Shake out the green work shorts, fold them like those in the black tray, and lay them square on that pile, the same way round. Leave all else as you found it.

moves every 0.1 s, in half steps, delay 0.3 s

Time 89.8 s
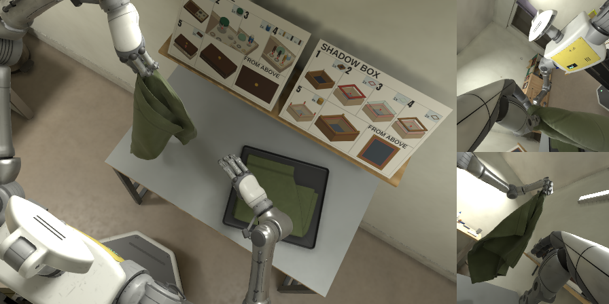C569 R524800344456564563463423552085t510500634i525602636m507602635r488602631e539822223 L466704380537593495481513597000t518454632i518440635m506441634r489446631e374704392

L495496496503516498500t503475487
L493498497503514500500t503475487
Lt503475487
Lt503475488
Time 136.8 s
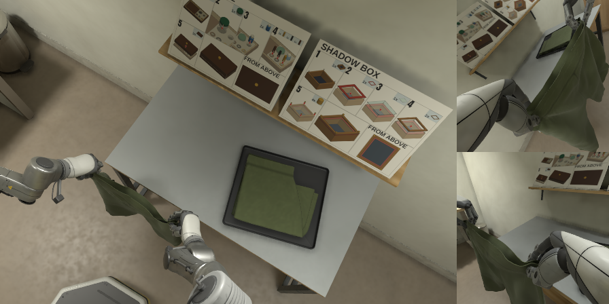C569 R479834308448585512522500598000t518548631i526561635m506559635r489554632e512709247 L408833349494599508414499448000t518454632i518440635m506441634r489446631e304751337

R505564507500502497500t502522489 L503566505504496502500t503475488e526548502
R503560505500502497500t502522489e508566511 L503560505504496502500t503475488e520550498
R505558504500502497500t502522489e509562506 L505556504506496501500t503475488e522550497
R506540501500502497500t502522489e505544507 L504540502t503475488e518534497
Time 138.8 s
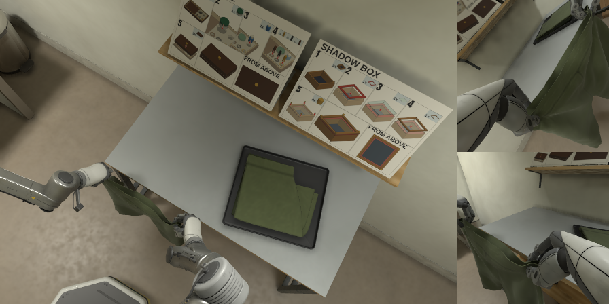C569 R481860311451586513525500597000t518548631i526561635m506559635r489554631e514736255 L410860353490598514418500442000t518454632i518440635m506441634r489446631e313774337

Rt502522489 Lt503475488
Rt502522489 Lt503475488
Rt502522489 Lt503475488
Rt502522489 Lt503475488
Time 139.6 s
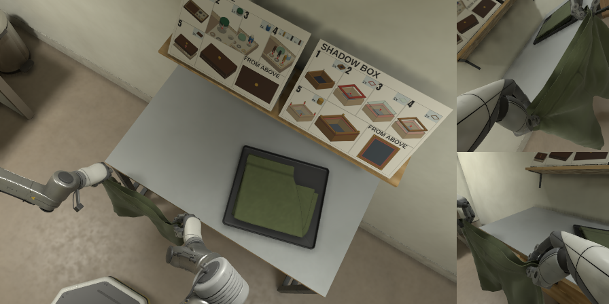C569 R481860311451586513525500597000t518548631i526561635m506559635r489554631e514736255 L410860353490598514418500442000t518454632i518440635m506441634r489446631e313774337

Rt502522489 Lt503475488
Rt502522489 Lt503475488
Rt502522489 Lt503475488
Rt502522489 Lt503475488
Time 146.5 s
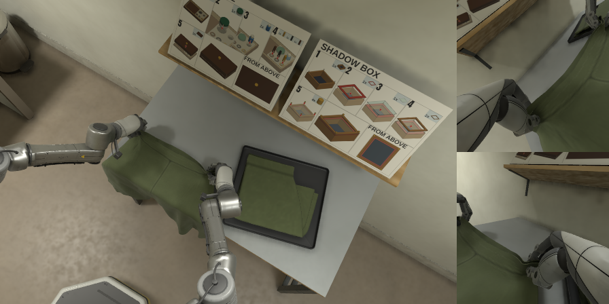C569 R511864362463589526525483595000t518548631i526561635m506559635r489554631e514776251 L439865403508598518425517436000t518454632i518440635m506441634r489446631e345784338

Rt502522489 Lt503475488
Rt502522489 Lt503475488
Rt502522489 Lt503475488
Rt502522489 Lt503475488
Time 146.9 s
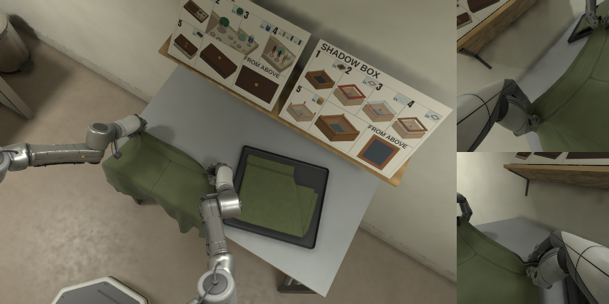C569 R511864362463589526525483595000t518548631i526561635m506559635r489554631e514776251 L439865403508598518425517436000t518454632i518440635m506441634r489446631e345784338

Rt502522489 Lt503475488
Rt502522489 Lt503475488
Rt502522489 Lt503475488
Rt502522489 Lt503475488
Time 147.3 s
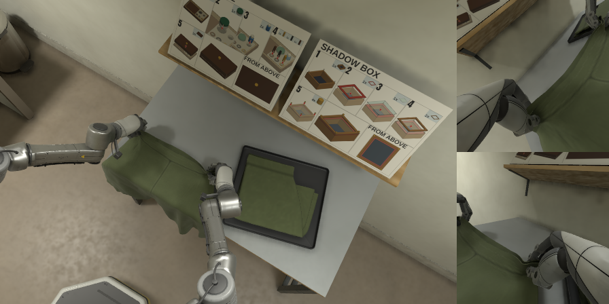C569 R511864362463589526525483595000t518548631i526561635m506559635r489554631e514776251 L439865403508598518425517436000t518454632i518440635m506441634r489446631e345784338

Rt502522489 Lt503475488
Rt502522489 Lt503475488 B504500500
Rt502522489 Lt503475488 B510500500
Rt502522489 Lt503475488 B517500500
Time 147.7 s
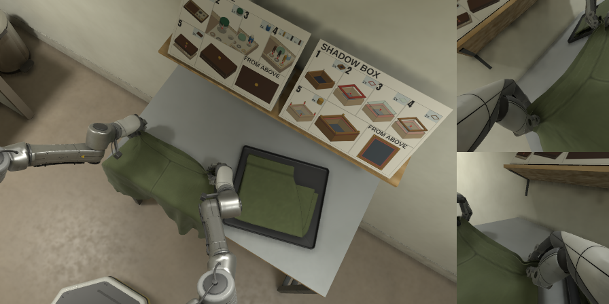C569 R511864362463589526525483595000t518548631i526561635m506559635r489554631e514776251 L439865403508598518425517436000t518454632i518440635m506441634r489446631e345784338

Rt502522489 Lt503475488 B523500500
Rt502522489 Lt503475488 B530500500
Rt502522489 Lt503475488 B535500500
Rt502522489 Lt503475488 B540500499
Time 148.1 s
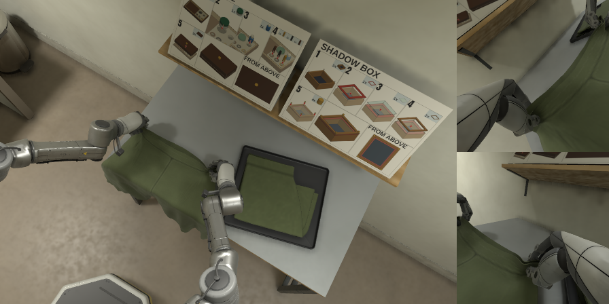C569 R513863366463589526525483595000t518548631i526561635m506559635r489554631e516776254 L442864408508598518425517436000t518454632i518440635m506441634r489446631e347784342

Rt502522489 Lt503475488 B543500499
Rt502522489 Lt503475488 B546500500
Rt502522489 Lt503475488 B547500500
Rt502522489 Lt503475488 B548500500
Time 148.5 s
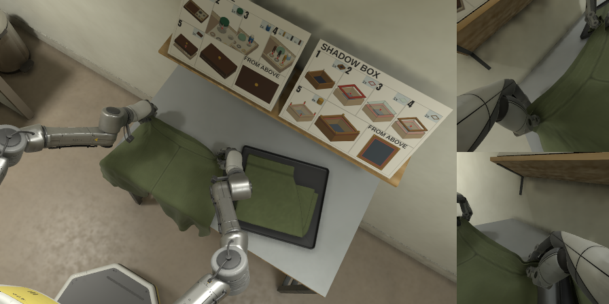C569 R521864380463589526525483595000t518548631i526561635m506559635r489554631e523776267 L450865421508598518425517437000t518454632i518440635m506441634r489446631e355784354

Rt502522489 Lt503475488 B548500500
Rt502522489 Lt503475488 B546500500
Rt502522489 Lt503475488 B544500499
Rt502522489 Lt503475488 B541500499
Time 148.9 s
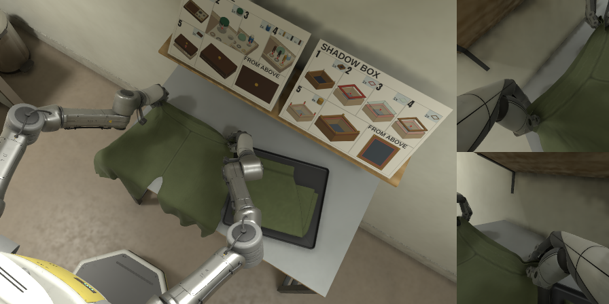C569 R531864398463589526525483595000t518548631i526561635m506559635r489554631e533776284 L460865439508598518425517436000t518454632i518440635m506441634r489446631e364784372

Rt502522489 Lt503475488 B537500500
Rt502522489 Lt503475488 B531500500
Rt502522489 Lt503475488 B526500500
Rt502522489 Lt503475488 B520500500
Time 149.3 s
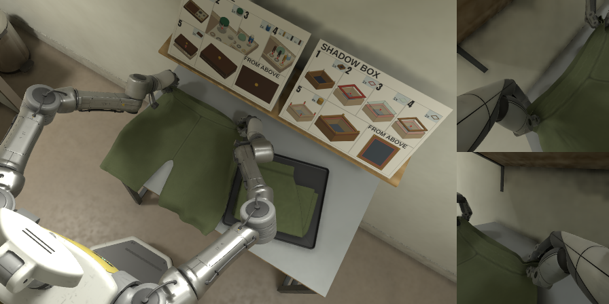C569 R541864414463589526526483595000t518548631i526561635m506559635r489554631e543776301 L469865455508598518425517437000t518454632i518440635m506441634r489446631e374784389

Rt502522489 Lt503475488 B514500500
Rt502522489 Lt503475488
Rt502522489 Lt503475488
Rt502522489 Lt503475488
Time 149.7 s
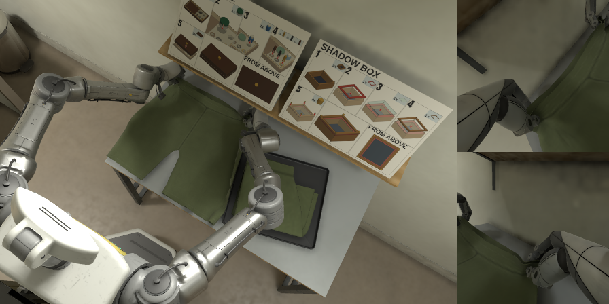C569 R546864423463589526525483595000t518548631i526561635m506559635r489554631e549776311 L474865464508598518425517437000t518454632i518440635m506441634r489446631e379783399

R490494490t502522489 Lt503475488
Rt502522489 Lt503475488
Rt502522489 Lt503475488
R495496496t502522489 Lt503475488
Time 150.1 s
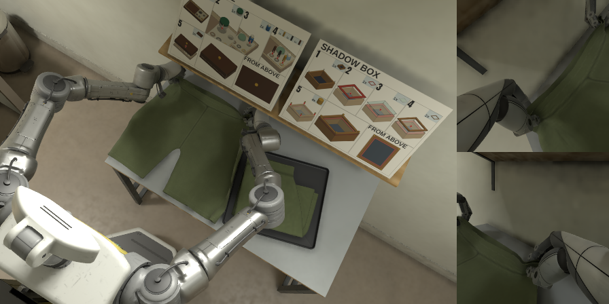C569 R546863423463589526526483595000t518548631i526561635m506559635r489554631e549776312 L474864465508598518425517437000t518454632i518440635m506441634r489446631e380783400

Rt502522489 Lt503475488
Rt502522489 Lt503475488
Rt502522489 Lt503475488
R493496493t502522489 L499496498t503475488
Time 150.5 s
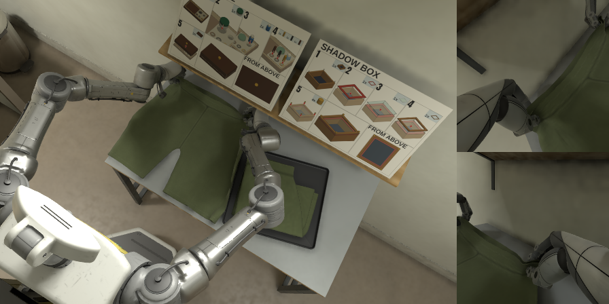C569 R546864424463589526526483595000t518548631i526561635m506559635r489554631e549776312 L475865465508598518425517437000t518454632i518440635m506441634r489446631e380784400

Rt502522489 Lt503475488
Rt502522489 Lt503475488
Rt502522489 Lt503475488
Rt502522489 Lt503475488
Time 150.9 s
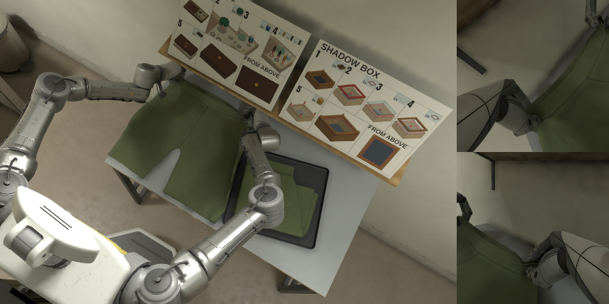C569 R546864424463589526526483595000t518548631i526561635m506559635r489554631e549776312 L475864465508598518425517437000t518454632i518440635m506441634r489446631e380784400

Rt502522489 Lt503475488
Rt502522489 Lt503475488
Rt502522489 Lt503475488
Rt502522489 Lt503475488
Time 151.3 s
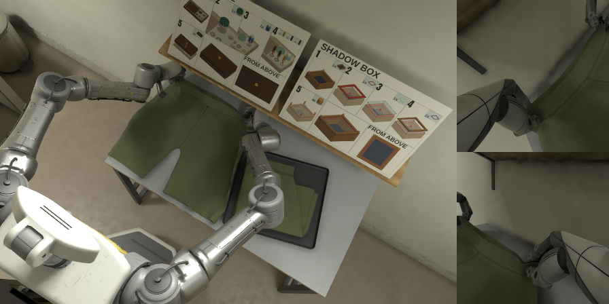C569 R546864424463589526526483595000t518548631i526561635m506559635r489554631e549776312 L475864465508598518425517437000t518454632i518440635m506441634r489446631e380783400

Rt502522489 Lt503475488
R488500494498498497500t502522489e496532488 L498502497498500501500t503475488
R491504494494500492500t502522489e496560473 L499508498496500501500t503475488
R497510492492504486500t502522489e492560479 L500512500496500501500t503475488
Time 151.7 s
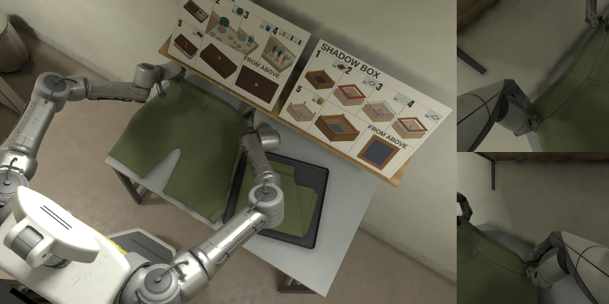C569 R546864424463589526526483595000t518548631i526561635m506559635r489554631e549776312 L475864465508598518425517437000t518454632i518440635m506441634r489446631e380783400

R499510496493504483500t502522489e485542493 L500512500494500502500t503475488
R496512498491502484500t502522489 L498512501494500502500t503475488
R496514498492502486500t502522489 L497514500494500502500t503475488
R494512499492502486500t502522489 L497514500494500502500t503475488
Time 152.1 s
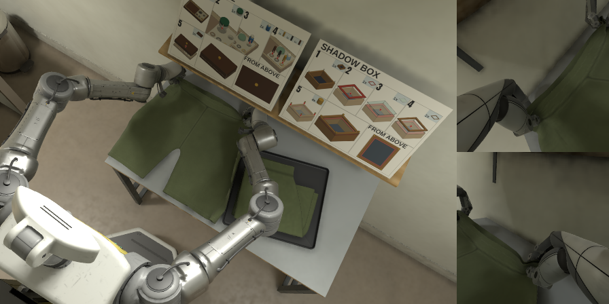C569 R546866423470593522525486596000t518548631i526561635m506559635r489554631e549785308 L475867465507599515424515436000t518454632i518440635m506441634r489446631e382783400

R497508500494502487500t502522489 L500510500496500501500t503475488
R499504498497502492500t502522489 L499504498t503475488
Rt502522489 Lt503475488
Rt502522489 Lt503475488
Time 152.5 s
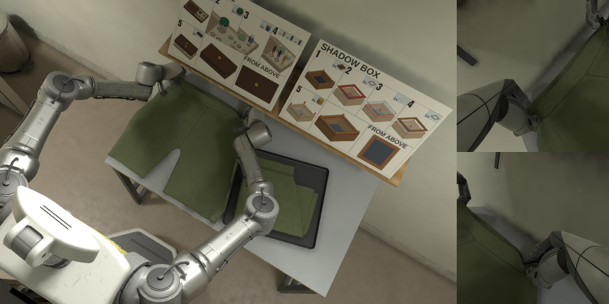C569 R546869424480597516525489596000t518548631i526561635m506559635r489554631e546789308 L475870466506599510424511436000t518454632i518440635m506441634r489446631e386782400

Rt502522489 Lt503475488
Rt502522489 Lt503475488
Rt502522489 Lt503475488
R495498493t502522489 Lt503475488
Rt502522489 Lt503475488
R495498493t502522489 Lt503475488
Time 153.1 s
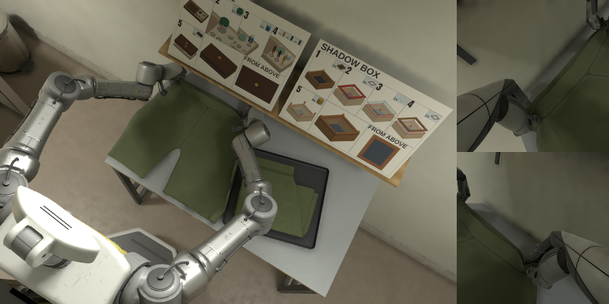C569 R547870424482597516526489596000t518548631i526561635m506559635r489554631e545790309 L475871466506599510424511436000t518454632i518440635m506441634r489446631e387782400

Rt502522489 Lt503475488
Rt502522489 Lt503475488
Rt502522489 Lt503475488
Rt502522489 Lt503475488
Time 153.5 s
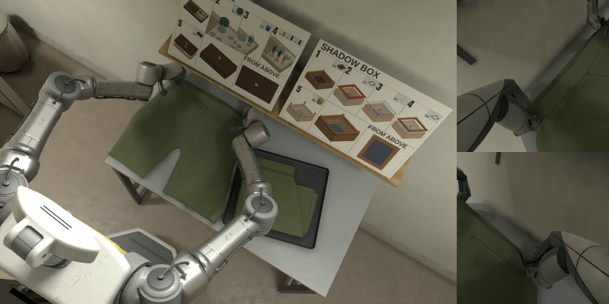C569 R546870423483597516526489596000t518548631i526561635m506559635r489554631e545791308 L475871466506599510424511436000t518454632i518440635m506441634r489446631e388782400

Rt501517492i496486494m500495497r500503500 L498500497t502480490i504516493m500505497r499498501
Rt498499499i498500498m500506499r500508500 Lt499499498i505503498m500494500r499491500
Rt496480502i499515500m500516500r500520500 Lt496519502i505486500m500482502r500479501
Rt495474503i500518500r500523500 Lt496525502i502485500m500484501r500474501
Rt496474503i500518501m500516501 Lt496526502i502479500m500484501r500483500
Rt498488501i500508500r500509500 Lt498512501i501489500m500493500
Ri500502500m500505500 Li500495500r500499499
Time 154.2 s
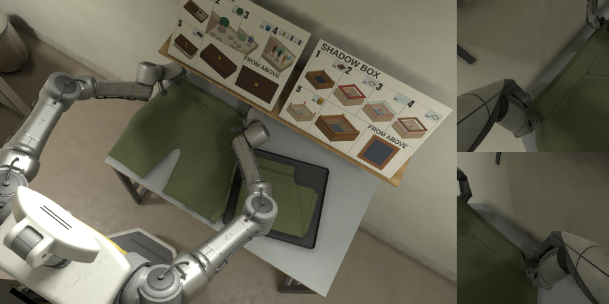C569 R546870423482597516526489596005t518544631i524564634m506565634r489563631e545791308 L475871466506599510424511436004t518457632i524438635m507435635r488437632e388782400

Lt500499500
Rt500501500 Li500501500
Li500501500
hold
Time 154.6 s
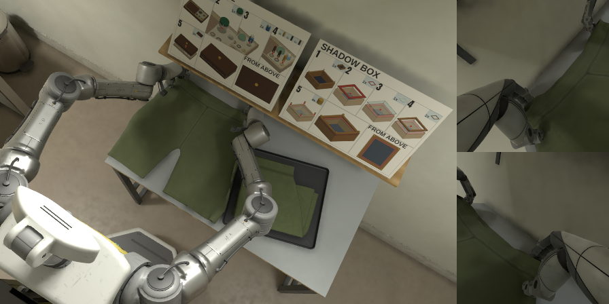C569 R546870423483597516526489596044t514521634i525581635m506581635r489581632e545791308 L475871466506599510424511436044t514480635i525419635m507420636r488420632e388782400

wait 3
L498496494
L497496492
hold
hold
R498496497t500499500i500501500m500501500r500501500 L499494496
R499486498503500498500 L499480498504502492500t500502500i500498500m500497500r500497500
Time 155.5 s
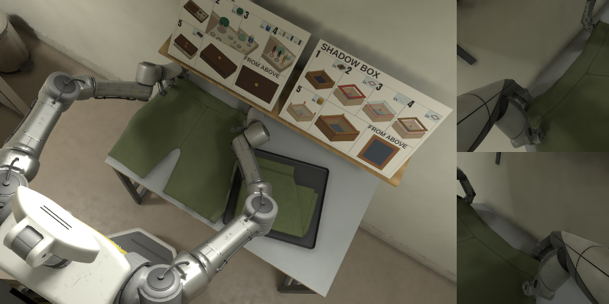C569 R546870423482597516526489596043t514521634i525580635m506581635r489581632e545791308 L474871466506599510424511436043t514479634i525420635m507420636r488419632e387782400

R502474499508500494500t500498500i500502500m500502500r500502500 L498462501508504484500m500498500r500498500
R500468497513500494500t500497500i500502500m500502500r500502500 L493454500511506480500t499505500i500495500m500495500r500495500
R499466498515500494500 L493454497511508480500t500501500i500499500m500499500r500499500
R498468497515500494500t499497500i500503500m500503500r500503500 L489460495507514483500t499504500i500497500m500497500r500497500
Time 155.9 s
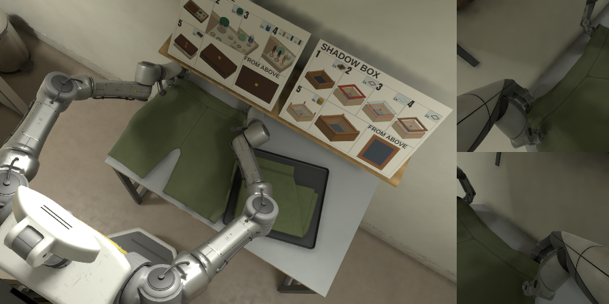C569 R546868424484597517526487596044t514521634i525581635m506581635r489582632e546791308 L475868466509599512424515437045t514479634i525419635m507418636r488418632e385782400

R496468498514500492500i500502500m500502500r500502500 L486464490505524487500t500501500i500499500m500499500r500499500
R494468495511496488500t500497500i500503500m500503500r500503500 L479468478502530489500t500503500i500497500m500497500r500497500
R489470491506494484500t500499500m500501500 L470472467503532490500t500501500i500499500m500499500r500499500
R480472485503492483500t500498500i500502500m500502500r500502500 L457472457503534490500t500502500i500498500m500498500r500498500
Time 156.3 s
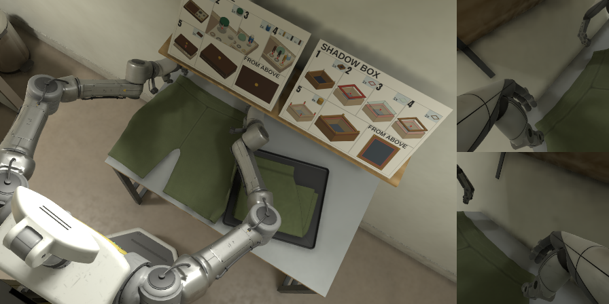C569 R547861424489595528525475594051t513517634i525584635m506585635r489585631e548796300 L474858466524596516420529447052t513483634i525415635m507415636r488415632e372785400

R475474478502490482500 L450474447503534490500
R468474471501488480500i500501500r500501500 L447476442501534492500t500502500i500498500r500498500
R463474468501490480500t500499500i500501500m500501500r500501500 L447478442500536490500
R461476466501490480500t500499500r500501500 L448476444500538490500m500499500
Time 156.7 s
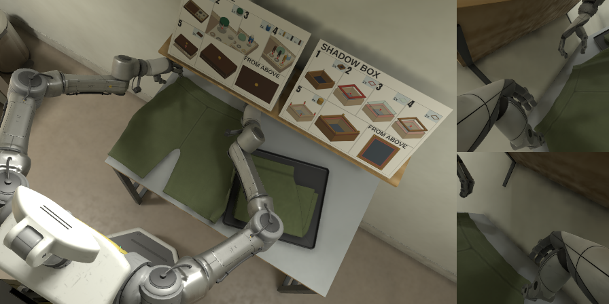C569 R544855423499595531517470594055t513516634i525586635m506586635r489587631e549797297 L467853459533594513413535466055t513485634i525414635m507413636r488413632e363780400

R459476466501488480500t500498500i500502500m500501500r500502500e512492486 L452474446500538490500t500501500i500499500r500499500
R460474467501488480500i500501500e514484492 L455472451498536490500t500501500m500498500
R462470470499488481500i500501500m500501500e513480498 L458472451496536488500t500501500i500499500r500499500
R467468474495486486500t500499500i500501500m500501500 L458472451495534486500t500501500i500499500
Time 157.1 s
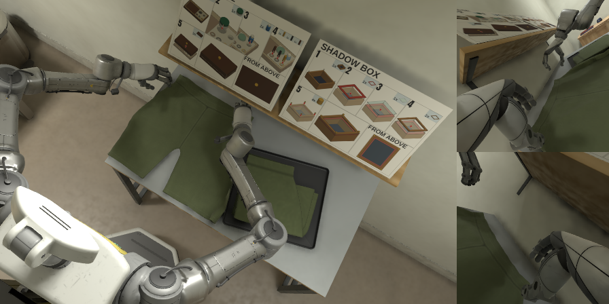C569 R537850416511594532505468594057t513514634i525587635m506587635r489588631e552798292 L457848447542591505410542490058t513486634i525412635m507412636r488411632e351774399

R468466479492484489500t500499500m500502500r500501500 L461472452494534487500t500502500i500499500r500499500
R471464479490484490500i500501500 L463474450495534489500i500499500m500499500
R469462480491484491500t500499500i500501500r500501500 L465474451495534489500i500499500r500499500
R472462481491486491500t500499500r500501500 L467476453495532489500
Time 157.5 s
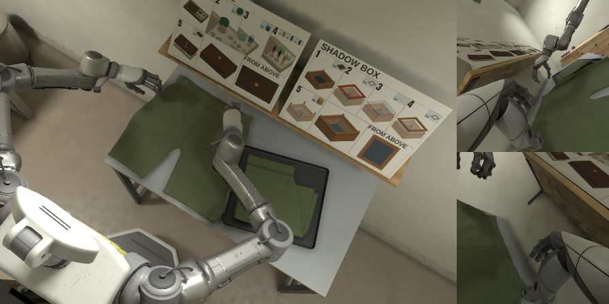C569 R529844410520593532492469595059t512513634i525589635m506589635r489589631e556793290 L448842436550586492414550511060t512487634i525411635m507411636r488411632e344769399

R470462482491486491500t500499500i500501500m500501500r500501500 L468476454495530489500i500499500m500499500r500499500
R471462484491486491500t500499500i500501500r500501500 L472476456496528491500
R474464484491486491500t500499500i500501500r500501500 L473478458496528491500t500501500i500499500r500499500
R475466486493488493500 L474480460497526492500
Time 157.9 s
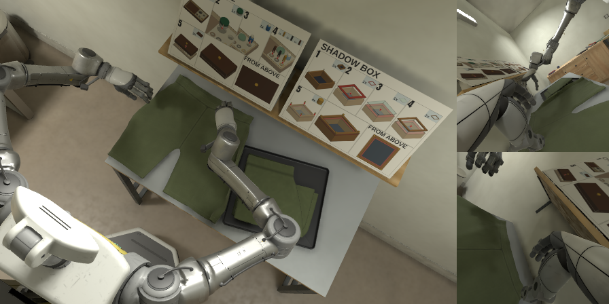C569 R523836407524593529479476595061t512512634i525589635m506590635r489590631e560784291 L441837426553582478424558529062t512488634i525410635m507410636r488410632e342766398

R479470488494490495500e503460518 L477482465497522492500
R487480492498494497500e502472510 L487488478498514497500
Re499492506
hold
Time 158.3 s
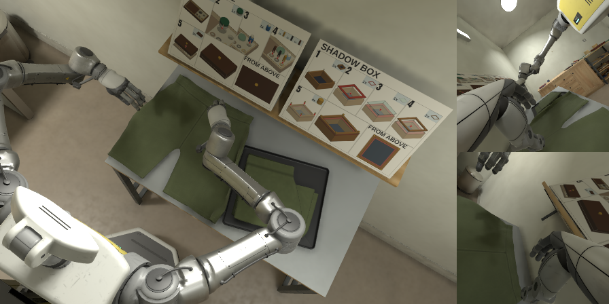C569 R517829404527593526469483593063t512511634i525590635m506591635r489591631e561775294 L435832418553578466434563542063t512489634i525409635m507409636r488409632e340765398

L502498496
hold
hold
R500498497 L500498497
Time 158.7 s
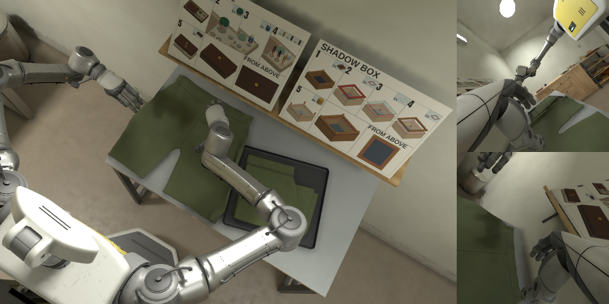C569 R516828403527593526467484593063t512511634i525590635m506591635r489591631e562771295 L434831416552577463437564544063t512489634i525409635m507409636r488409632e340765398

R502498499 L503498498
hold
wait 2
B500500501
B500500510
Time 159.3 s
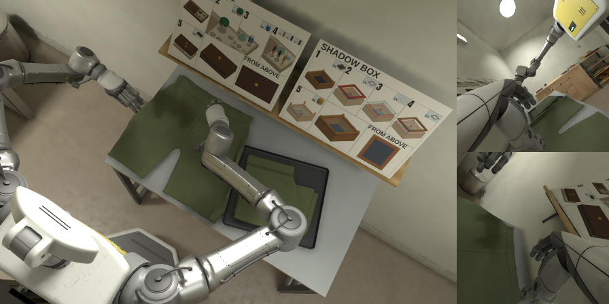C569 R516828404527593526467484593063t512511634i525590635m506591635r489591631e562771295 L434832416552577463437564544063t512489634i525409635m507409636r488409632e341765398

B500500526
B500500543
R497496499 B500500556
B500500562
B500500563
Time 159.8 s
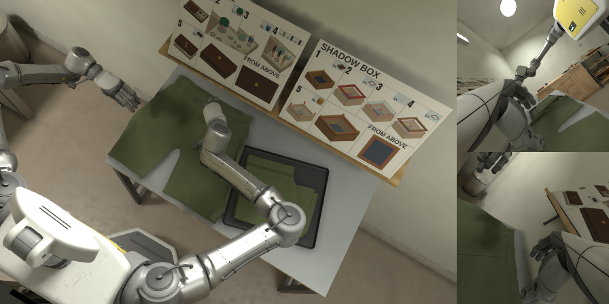C569 R512828407526593527464484592063t512511634i525590635m506591635r489591631e561772300 L429831416553577465435564541063t512489634i525409635m507409636r488409632e336765395

B500500557
B500500545
B500500528
B500500511
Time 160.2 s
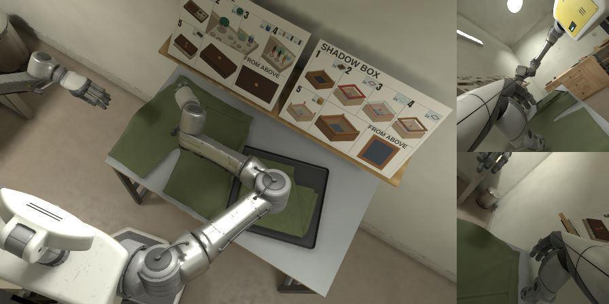C569 R484827422521593531448484584063t512511634i525590635m506591635r489591631e552771325 L401832416559577475429564529063t512489634i525409635m507409636r488409632e314765379

hold
hold
hold
hold
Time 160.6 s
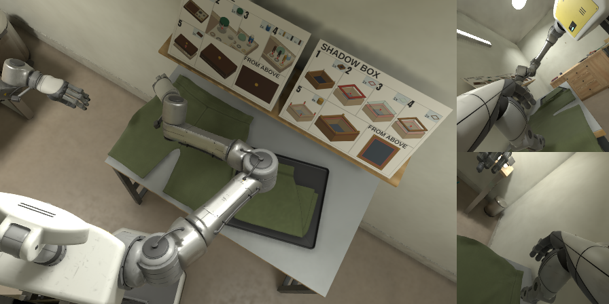C569 R469827427519593533441484579063t512511634i525590635m506591635r489591631e545771337 L387832414561577481427564523063t512489634i525409635m507409636r488409632e303765369

hold
hold
hold
R501500497 L503500497
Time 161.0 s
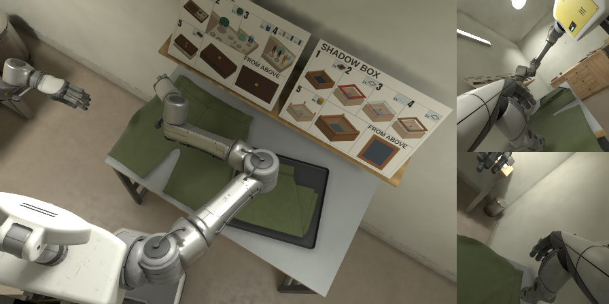C569 R470827427518593533441484579063t512511634i525590635m506591635r489591631e545771337 L388832414561577480427564523063t512489634i525409635m507409636r488409632e303765369

R501508497e497512503 L501508497e506514504
R501524497e499526503 L501522497e506530504
R501538497e499542503 L501538497e505544503
R501550497e496552501 L501548497e508554504
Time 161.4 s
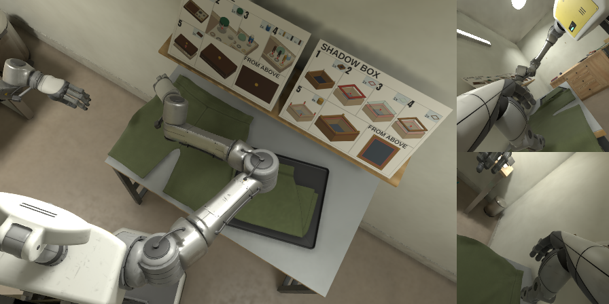C569 R470828427518593533441484579063t512511634i525590635m506591635r489591631e545771337 L388832414561577480427564523064t512489634i525409635m507409636r488409632e303765369

R501552497e496552501 L501550497e508554504
R501548497e496548501 L501546497e508552504
R501540497e497542503 L501542497e508546504
R501536497e499540503 L501538497e506544504
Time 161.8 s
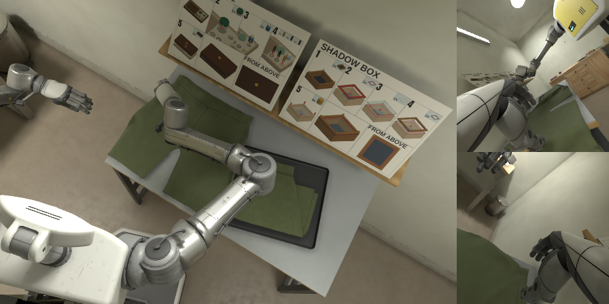C569 R470837427518593533441484579063t512511634i525590635m506591635r489591631e545779337 L388841414561577480427564523064t512489634i525409635m507409636r488409632e304773369

R501538497e499544503 L501540497e506546504
R501542497e499546503 L501542497e505548503
R501538497e499542503 L501536497e503546503
R501524497e499530503 L501524497e503534501
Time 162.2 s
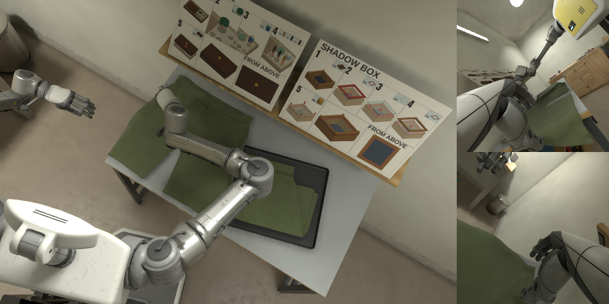C569 R470847427518593533441484579063t512511634i525590635m506591635r489591631e545789337 L388851414561577480427564523064t512489634i525409635m507409636r488409632e304782370

R501508497
hold
hold
hold
